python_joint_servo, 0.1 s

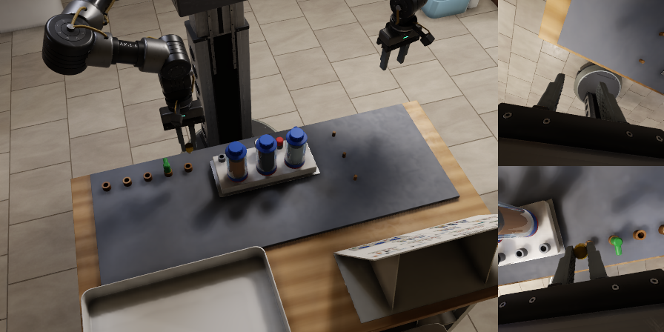R joints 95 39 -118 130 -70 -31 4, 450 -270 132, 31 -4 -95, -10 -99 1, 19. L joints 114 51 -124 121 -69 5 -18, 442 357 209, 0 0 -100, 10 -99 0, 50. Torso joints 849. Base. Camera 1322 -400 1200, -56 19 -81, 36 93 -3
right.servo_j([1.659, 0.677, -2.059, 2.266, -1.215, -0.533, 0.070])
right.gripper.move(0.019)
left.servo_j([1.989, 0.887, -2.169, 2.109, -1.213, 0.090, -0.308])
left.gripper.move(0.050)
torso.move(0.849)
base.move(0.000, 0.000, 0.000)

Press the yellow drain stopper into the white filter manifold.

right.servo_j([1.658, 0.487, -2.049, 2.212, -1.243, -0.500, 0.221])
right.gripper.move(0.000)
left.servo_j([1.987, 0.888, -2.170, 2.107, -1.211, 0.089, -0.311])
